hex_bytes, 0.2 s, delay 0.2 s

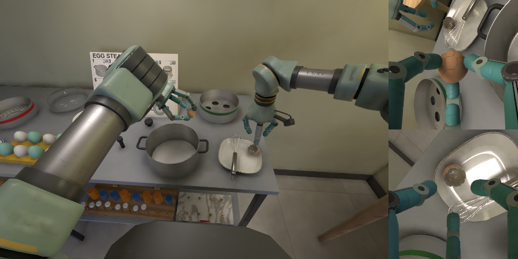R 232 455 436, 11 99 -1, -98 10 -18, 47, tips 0 -31 147, 28 16 147, -28 16 147. L -17 388 487, 82 54 -21, -48 42 -77, 32, tips 0 23 146, 21 -12 146, -21 -13 146. Base. Head 4 44. Camera 566, 0 70 71, 100 0 0

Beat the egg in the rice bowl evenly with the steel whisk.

80C8987FC7EF7B73C9BBD8008038007E57F18008217F3800800800800800800800E16800800800800800800800800800800800800800800
